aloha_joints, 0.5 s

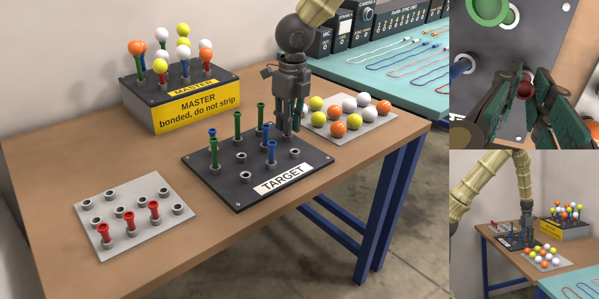R joints 146 20 14 120 -44 -36 55, 634 -225 56, 0 0 -100, -30 -96 0, 17. Torso joints 508. Camera 257 475 514, 54 -63 -56, -78 -63 -4
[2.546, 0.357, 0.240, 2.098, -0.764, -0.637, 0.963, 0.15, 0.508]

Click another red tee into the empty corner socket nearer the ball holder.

[2.545, 0.359, 0.241, 2.097, -0.766, -0.637, 0.956, 0.36, 0.508]
